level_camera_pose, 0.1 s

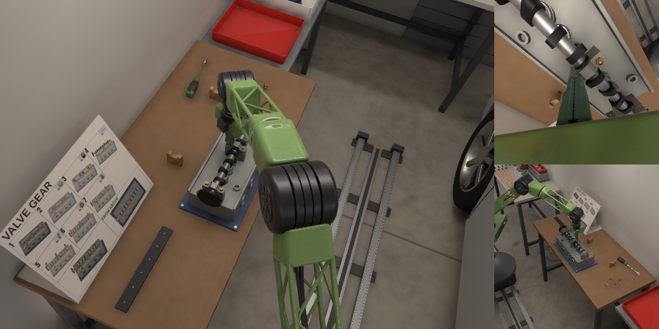R 57 1061 843, 0 100 0, 63 0 -78, 0. Base. Camera 1205, 9 81 58, 99 -11 0
R514765461500600500563500422000 B500500500

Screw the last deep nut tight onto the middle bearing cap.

R515767461500600500530500405000
